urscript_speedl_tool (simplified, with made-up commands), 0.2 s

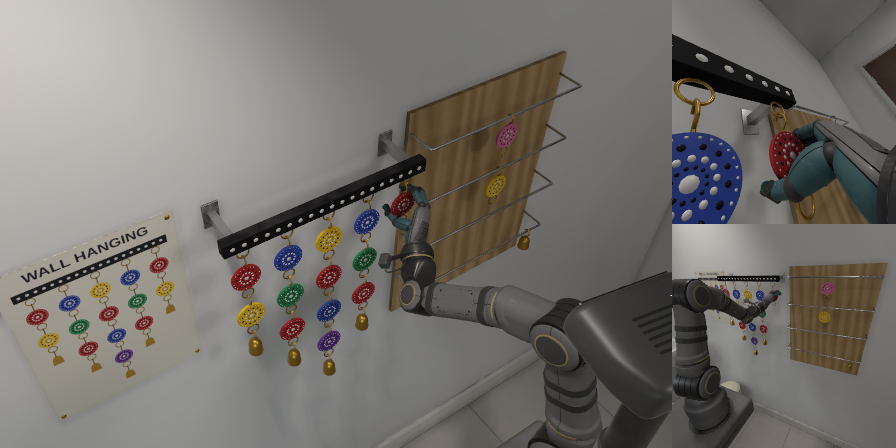R 127 904 1023, -53 2 85, 65 -63 42, 38, tips 12 12 105, 18 64 106, 3 61 105. Base. Camera 2167, 0 69 72, 100 -1 0

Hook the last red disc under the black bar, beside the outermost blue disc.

speedl(in_tool([-0.004, 0.000, 0.000, 0.00, 0.00, 0.00]), a=5)
rq_move(184)
set_thumb([0.000, 0.000, 0.000])
set_index([0.000, 0.000, 0.000])
set_middle([0.000, 0.000, 0.000])
set_base([0.000, 0.000, 0.00])
